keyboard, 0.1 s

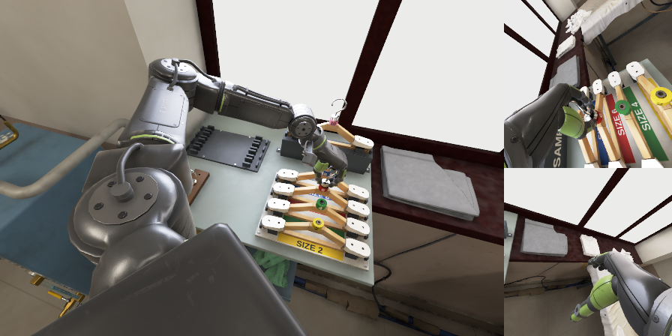R 516 243 154, 0 100 0, 81 0 59, 96, tips 15 -12 123, 21 106 124, 4 106 125, -13 107 122, -28 104 102. L 218 516 414, -1 100 0, -99 -1 10, 15, tips 15 -31 124, 24 -63 126, 6 -61 125, -10 -40 62, -21 -39 55. Base. Head 54 48. Camera 642, 0 74 67, 100 0 0

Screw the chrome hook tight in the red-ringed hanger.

L> d1 e7 x15 ring 0 0 -2
